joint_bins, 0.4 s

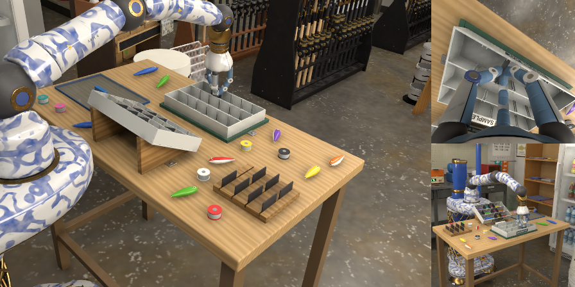R joints -10 68 -23 43 27 67 83, 728 39 49, 11 7 -99, 0 -100 -7, 0, tips 0 -9 146, 6 4 146, -6 4 146. Torso joints 504. Base. Camera -226 -801 647, 64 56 -53, 68 -73 6

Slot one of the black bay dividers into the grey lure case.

128 126 128 129 128 129 128 46 128 111 132 145 138 134 112 138 133 128 128 128 128
